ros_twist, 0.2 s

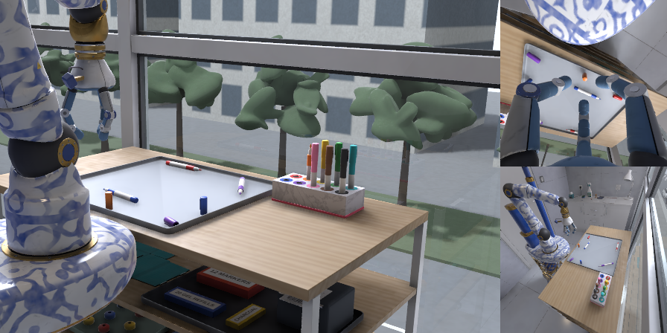R 238 144 972, 1 0 -100, -5 100 0, 42, tips 0 -29 146, 25 15 146, -25 15 146. Base. Camera -383 -937 1222, 68 69 -25, 71 -70 2

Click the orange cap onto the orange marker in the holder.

twist: {linear: {x: 0.006, y: 0.004, z: 0.002}, angular: {x: -0.02, y: -0.02, z: 0.00}}
gripper: {position: 0.042}
thumb: {thumb_x: 0.000, thumb_y: 0.000, thumb_z: 0.000}
index: {index_x: 0.000, index_y: 0.000, index_z: 0.000}
middle: {middle_x: 0.000, middle_y: 0.000, middle_z: 0.000}
cmd_vel: {linear: {x: 0.000, y: 0.000}, angular: {z: 0.00}}
